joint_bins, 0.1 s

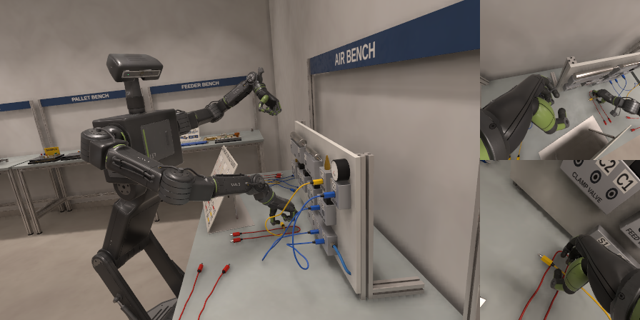R joints 68 5 -96 68 49 -41 43, 537 114 25, -2 7 -100, 80 61 3, 16, tips 17 25 107, 17 69 108, 6 43 74, -10 40 66, -21 39 60. L joints 99 92 -67 93 -69 87 -131, 398 441 409, -1 -70 -71, -87 -35 36, 14, tips 17 -26 106, 17 -67 107, 6 -44 75, -9 -40 66, -21 -39 60. Torso joints 460. Base. Camera 842 -841 554, -42 87 -25, 91 41 -11

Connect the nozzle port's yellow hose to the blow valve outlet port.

125 122 128 125 122 126 133 43 128 128 128 128 128 128 128 128 128 128 128 128 128 128 128 128 128 128 128 128 128 128 39 128 128 128 128 128 128 128 128 128 128 128 128 128 128 128 128 128 128 128
